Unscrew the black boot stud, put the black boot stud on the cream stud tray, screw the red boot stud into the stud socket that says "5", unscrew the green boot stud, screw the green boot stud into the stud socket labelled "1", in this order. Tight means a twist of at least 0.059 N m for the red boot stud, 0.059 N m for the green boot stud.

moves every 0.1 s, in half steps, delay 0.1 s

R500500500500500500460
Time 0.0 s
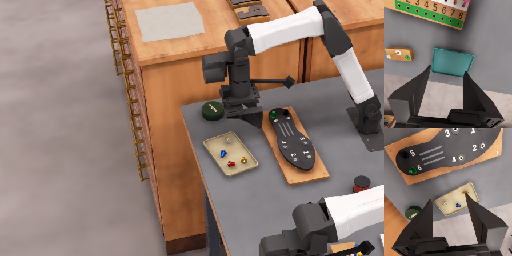C541 R529791591503600500515499401075 L552793445502600501516501401075

R507502510501508502460
R517502523502520504464
R537508543505540504500
R556514561505560504500
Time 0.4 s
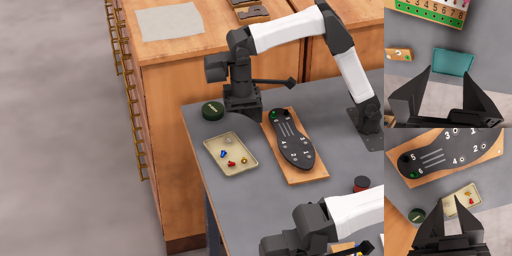C541 R532793595503600501504501400028 L552793445502600501516501401075

R571520571506574506500
R573524572506580506500
R571526571506576506500
R569524572503570505500
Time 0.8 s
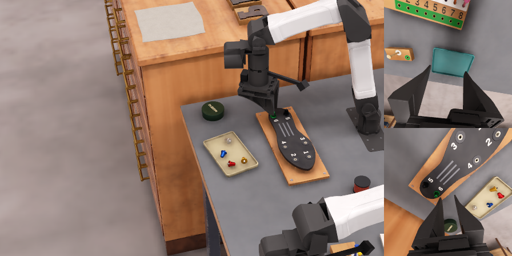C541 R545797608501600503456503410028 L552793445502600501516501401075

R558520560502558504500
R541514542502542504500
R522508524501524502500
R510502510501512502500
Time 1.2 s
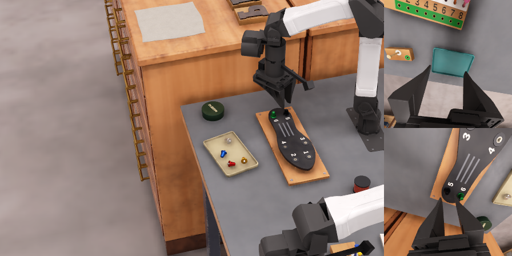C541 R553800617501600503432503426028 L552793445502600501516501401075

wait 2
R503500501
R500506496500498500500
R500512491498494501500
R500522491499496498500
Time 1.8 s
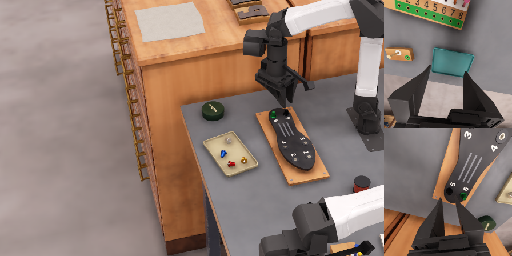C541 R553801617501600503432503427028 L552793445502600501516501401075

R502534492
R501536493
R503534494
R501526493
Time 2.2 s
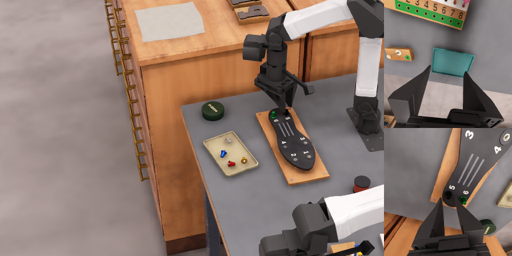C541 R553805616501600503434503425028 L552793445502600501516501401075

R502520495
R500514496
hold
R503508496
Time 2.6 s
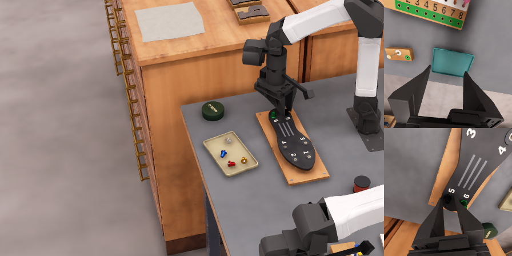C541 R553808615501600503433503426028 L552793445502600501516501401075

hold
R503508496499502498472
hold
hold
hold
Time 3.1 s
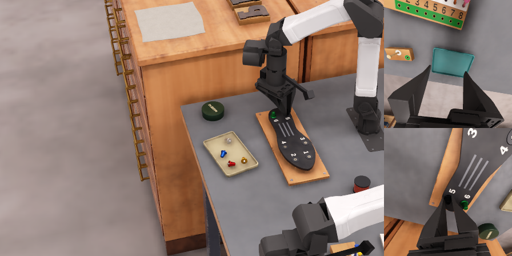C541 R553808615501600504433504426012 L552793445502600501516501401075

R500508496497494499500
R498504496497464499500
R497500499498426496500
R496498497498400496500
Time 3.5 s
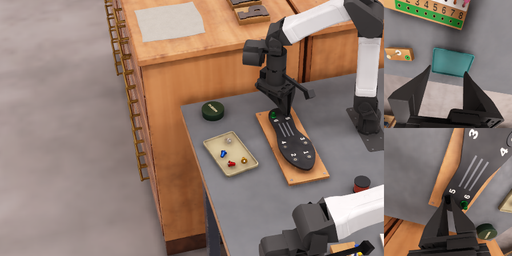C541 R553808615501600503443503418012 L552793445502600501516501401075

R496498497498392496500
R499498498498392496500
R503498496498394496500
R502498495498394496500
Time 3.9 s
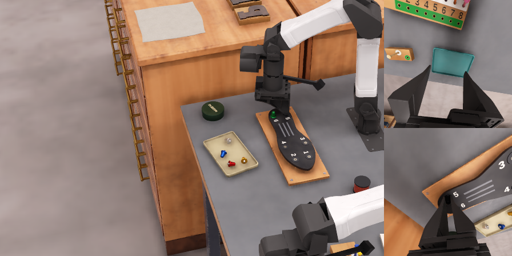C541 R553807616501600504508503400012 L552793445502600501516501401075

R502498495499396498500
R502498495499394498500
R502498495499394498500
R503498494498394496500
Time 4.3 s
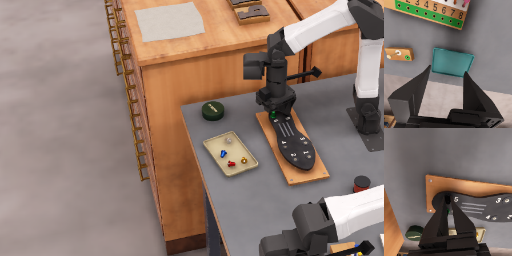C541 R553807616500600504563503422012 L552793445502600501516501401075

R505498493498394496500
R508498493497394495500
R511500494499396494500
R510500497499396494500
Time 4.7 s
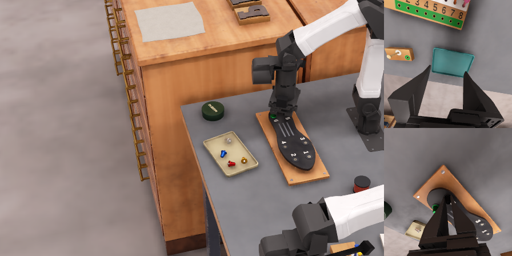C541 R553807616500600504598501480012 L552793445502600501516501401075

R511500499499404494500
R513500500497434495500
R512500498497468495500
hold
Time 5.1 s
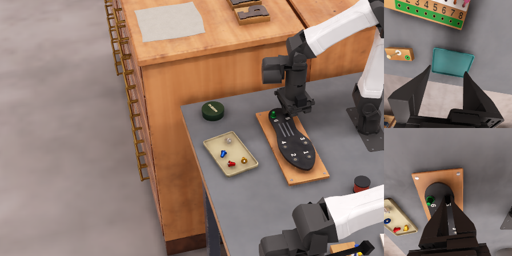C541 R552807616500600504592499538012 L552793445502600501516501401075

hold
R513500500498498496513
hold
hold
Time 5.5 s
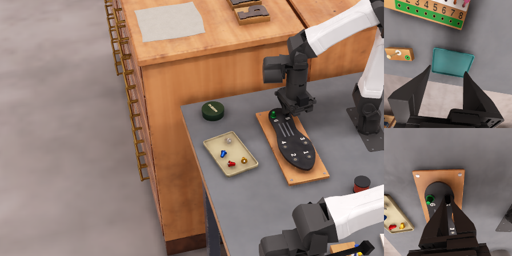C541 R552807616500600503591499541021 L552793445502600501516501401075

R513502500500500496500
R508500498499524498500
R498498496498568501500
R492496498499608503500
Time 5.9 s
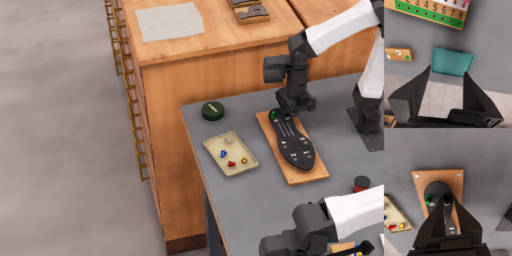C541 R553807616500600503593499538025 L552793445502600501516501401075

R488496500498628505500
R493498499499634507500
R497500499500630504500
R498502501499632503500
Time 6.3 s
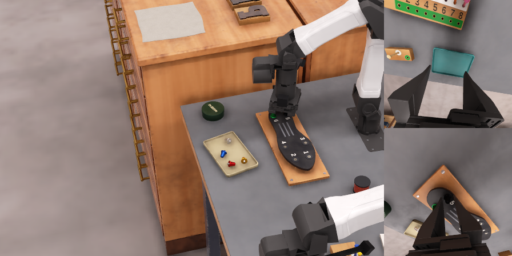C541 R553807616500600503588502453025 L552793445502600501516501401075

R498502501499632503500
R498500501499632503500
R497500499499632503500
R500500500499630503500
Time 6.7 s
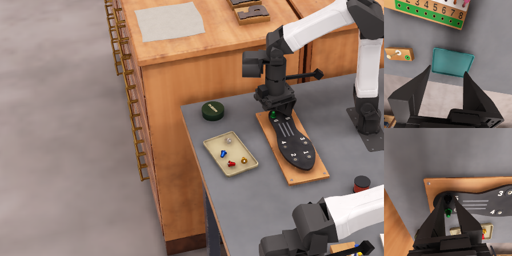C541 R553807616501600503521503402025 L552793445502600501516501401075

R504502498500632504500
R504502498500634504500
R503502496500632504500
R503500496500632504500
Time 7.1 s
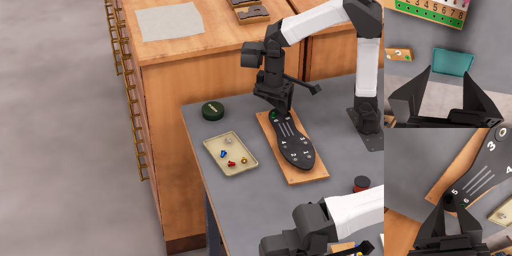C541 R553808616501600503449503414025 L552793445502600501516501401075

R501498497500632504500
R502498499500634504500
R506500499502632504500
R507500496501630502500
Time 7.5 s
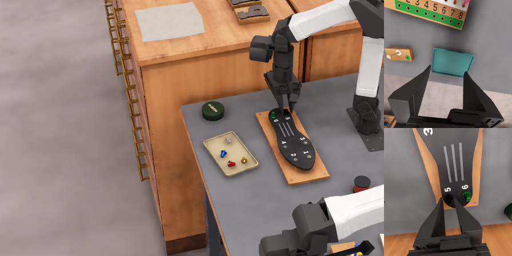C541 R554808616502600503401502483025 L552793445502600501516501401075

R505502493501628502500
R503502494501604502475
R506500494501560502500
R508500493
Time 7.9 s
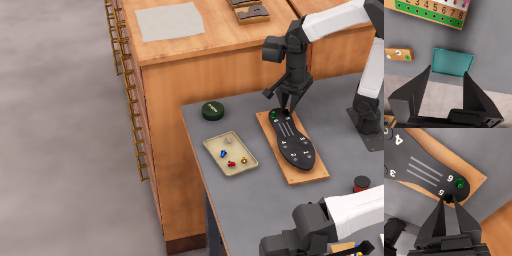C541 R553808615502600503423499564012 L552793445502600501516501401075

hold
R503500496499476498500
R496500502499432498500
R492498502498392496500
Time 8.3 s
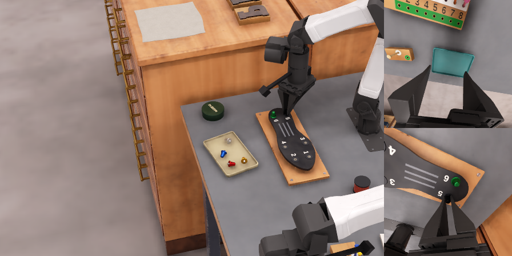C541 R553808616501600504420498560012 L552793445502600501516501401075

R492498498496372497500
R492498498496366497500
R492498498497366499500
R494498497498366496500
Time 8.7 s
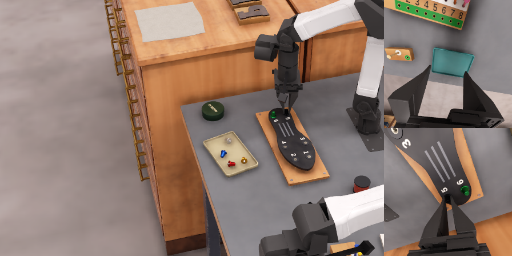C541 R553808616501600503400501493012 L552793445502600501516501401075

R496498497498366496500
R498498496497368495500
R498498496497368495500
R498498496497366495500
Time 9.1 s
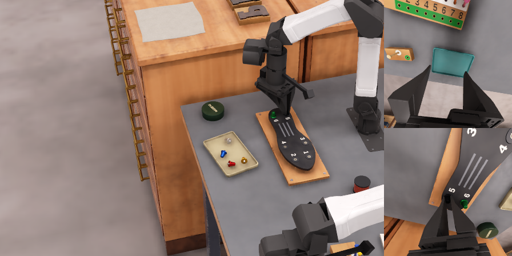C541 R553808616501600503450503414012 L552793445502600501516501401075

R503496496498366496500
R504496495498368496500
R504496495500368496500
R504496495501370497500
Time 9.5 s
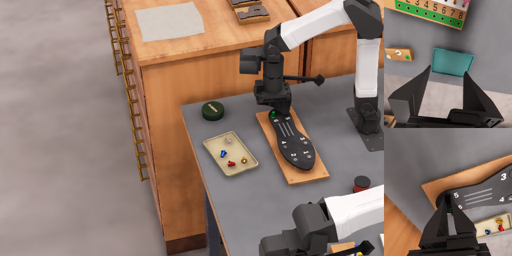C541 R553807616500600503534503406012 L552793445502600501516501401075

R504496495501368497500
R504498495500366496500
R509498495499370494500
R511500499499368494500
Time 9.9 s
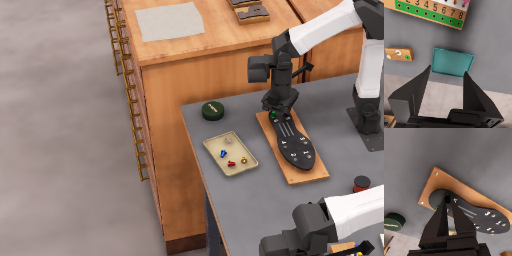C541 R552807615500600503589502455012 L552793445502600501516501401075

R511500503499370494500
R511502503501396493500
R510502501500440496500
hold
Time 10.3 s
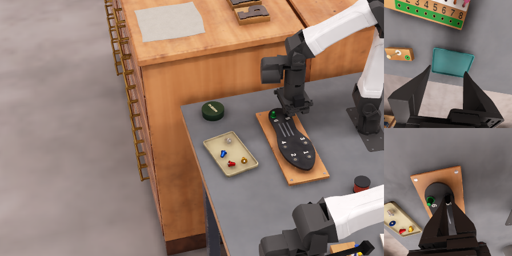C541 R552807615500600503593499537012 L552793445502600501516501401075

hold
hold
R511500503501500497513
hold
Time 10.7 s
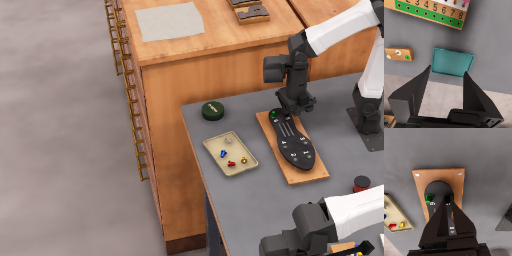C541 R552807615500600502591499541012 L552793445502600501516501401075

hold
hold
R504500503502524499500
R496498502504568503500
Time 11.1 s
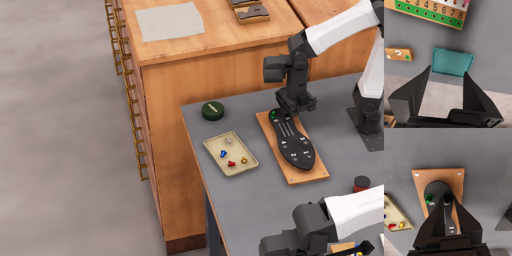C541 R553807615500600503591499541025 L552793445502600501516501401075

R489496504503608505500
R488496507503626505500
R492496507501632506500
R495498503501632506500
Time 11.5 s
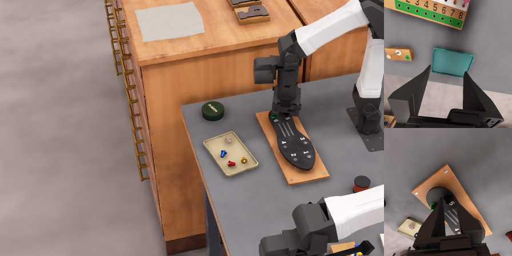C541 R552807616500600504593501464025 L552793445502600501516501401075

R497498504503634505500
R496500502502632504500
R496500502502634504500
R498502501502634504500
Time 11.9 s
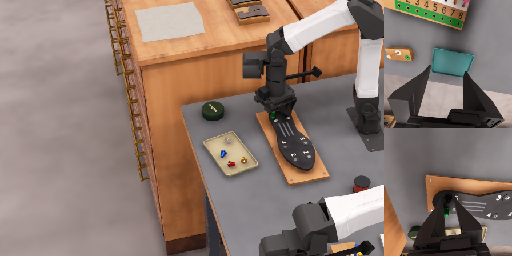C541 R553807616501600504542503410025 L552793445502600501516501401075

R501502502502632504500
R504502500502632504500
R504502500500630504500
R506502499501632506500
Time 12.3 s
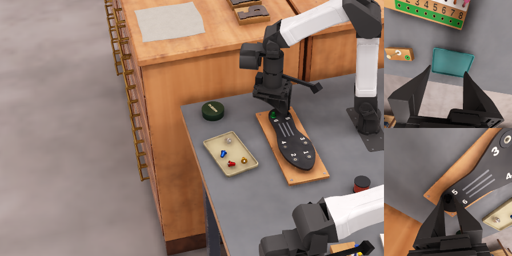C541 R553807616501600504459504409025 L552793445502600501516501401075

R506502499501634506500
R504500498501632506500
R502500499503632505500
R506498499502630504500
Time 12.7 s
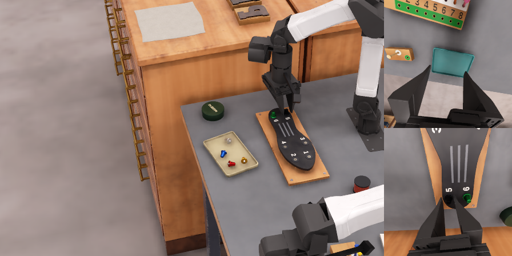C541 R554808616502600504401502483025 L552793445502600501516501401075

R507498496502632504500
R504498495502628504500
R503500494502602504475
R504500495501558502500
